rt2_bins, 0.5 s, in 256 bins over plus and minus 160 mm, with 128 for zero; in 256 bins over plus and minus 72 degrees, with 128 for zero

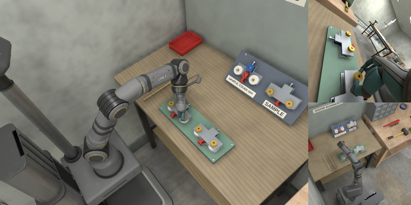R 432 -112 44, -1 -1 -100, -72 -70 1, 11, tips 14 22 91, 15 54 92, 6 38 52. Base. Camera 102 -608 891, 25 59 -77, 80 -57 -17

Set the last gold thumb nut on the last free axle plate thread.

0 129 128 128 129 127 216 202 128 124 128 127 133 128 128 128 128 128 128 128
